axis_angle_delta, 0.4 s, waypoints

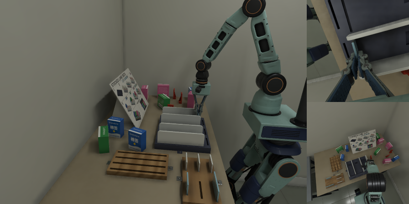R 344 -104 70, 1 -1 -100, 100 0 1, 4. Base. Camera 477 1084 570, 10 -93 -35, -99 -11 2

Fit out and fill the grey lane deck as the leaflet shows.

position: -0.2 0.0 -1.1; gripper: 0.0
base: 0.0 0.0 0.0
